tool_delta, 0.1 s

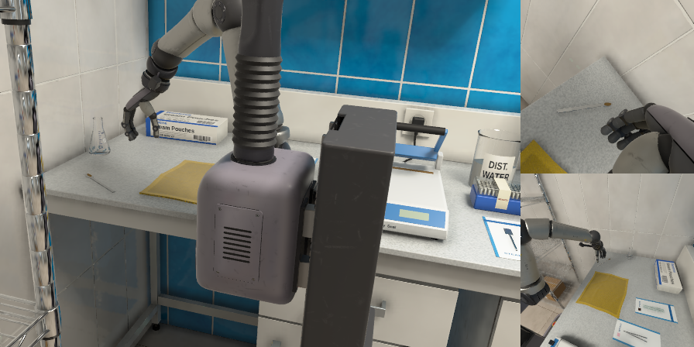R -256 346 1148, 21 98 -6, -94 22 26, 52, tips 13 8 105, 18 72 106, 4 72 105, -10 73 102. Camera 481, 2 35 94, 100 -6 0

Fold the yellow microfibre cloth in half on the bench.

R457445526494500500498t500503500i500498500m500500500r500497500
